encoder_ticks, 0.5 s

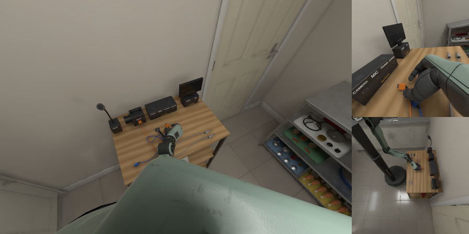R joints 70 -5 103 -19 -43 84, 260 -539 899, 57 -48 -67, -64 -77 0, 16, tips 19 31 149, 20 81 150, 8 53 90, -14 48 80. Torso joints 722. Base. Head -71 53. Camera 54 -70 1694, 20 -57 -80, -95 -32 0
2847,1995,3215,1834,1563,2999,16,19,31,149,20,81,150,8,53,90,-14,48,80,722,0,0,2048,1240,2651

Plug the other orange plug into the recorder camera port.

2823,2026,3146,1790,1592,3053,18,20,30,149,20,82,150,8,53,90,-14,48,80,722,0,0,2048,1240,2651
